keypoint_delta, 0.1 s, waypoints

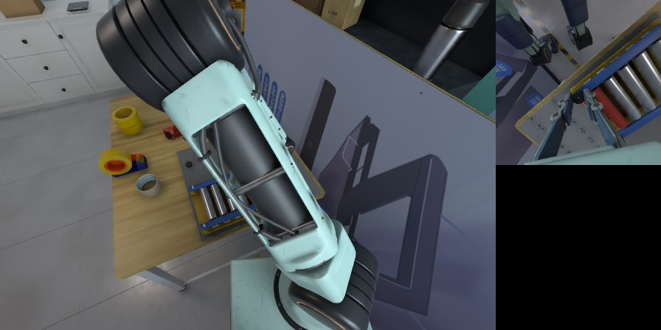R 71 653 337, 0 100 0, -100 0 4, 26. Camera 734, 0 80 60, 100 0 0

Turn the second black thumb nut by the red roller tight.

R501500500475500501527500499
